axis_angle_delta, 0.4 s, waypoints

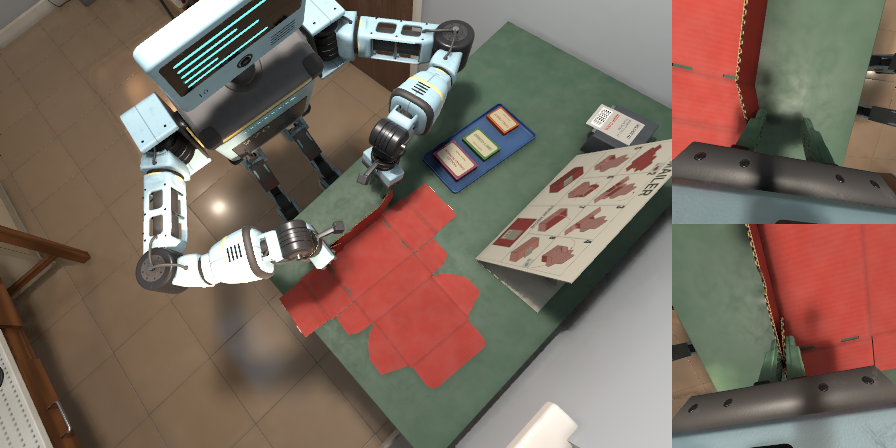R 497 -86 58, 0 23 -97, 100 1 1, 7. L 435 133 56, 0 -22 -98, -100 0 0, 47. Base. Camera 797 -93 966, -36 7 -93, 58 80 -16

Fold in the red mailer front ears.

right position: -0.1 0.0 -0.7; rotation: -0.20 0.77 0.60 0.6; gripper: 0.0
left position: 4.8 0.3 0.0; rotation: 0.31 0.95 -0.03 0.1; gripper: 4.8
base: 0.0 0.0 0.0
